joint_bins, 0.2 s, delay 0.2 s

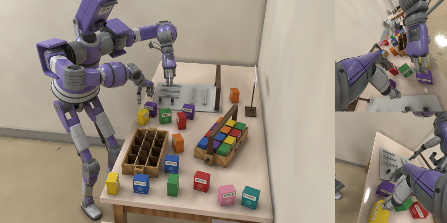R joints 123 21 -102 108 107 -44 -21, 379 102 122, 0 -1 -100, -18 98 -1, 74, tips 15 2 124, 24 91 125, 6 91 125, -10 40 66. L joints 97 84 -60 133 85 -62 19, 419 230 198, 4 -3 -100, -84 54 -5, 74, tips 15 -2 125, 24 -91 126, 6 -91 125, -10 -40 66. Torso joints 434. Base. Camera 1619 -986 1064, -60 60 -53, 71 70 0

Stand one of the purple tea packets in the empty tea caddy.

123 123 129 121 129 126 119 195 128 128 128 128 128 128 128 128 128 128 128 128 139 159 120 127 148 128 106 198 128 128 128 128 128 128 128 128 128 128 128 128 128 128 128 128
